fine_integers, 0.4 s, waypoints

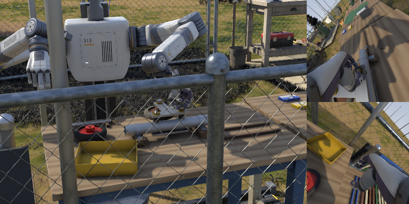R 604 -208 222, 0 0 -100, 100 -1 0, 48, tips 15 15 124, 24 78 125, 6 79 125, -10 40 66, -21 39 60. L 573 273 103, 1 0 -100, 41 -91 0, 4, tips 17 -33 106, 18 -60 108, 7 -45 63, -10 -43 56, -22 -42 51. Base. Camera 2090 -86 651, -94 16 -31, 17 98 -2
60393,-20847,22187,22298,22128,-5,4837,1510,1513,12415,2364,7824,12526,597,7876,12512,-1009,4004,6643,-2135,3901,5963,57311,27349,10308,-30707,-6538,-176,446,1745,-3307,10594,1806,-6029,10764,665,-4475,6280,-995,-4256,5591,-2176,-4153,5090,0,0,0

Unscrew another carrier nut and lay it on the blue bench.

60413,-20853,22141,22302,22129,-10,4861,1525,1480,12416,2362,7840,12527,593,7884,12508,-1014,4009,6656,-2058,3906,5972,57307,27594,10186,-31141,4109,-35,995,1735,-2884,10696,1802,-6362,10767,664,-4477,6271,-1045,-4211,5646,-2139,-4152,5090,-4,20,-1
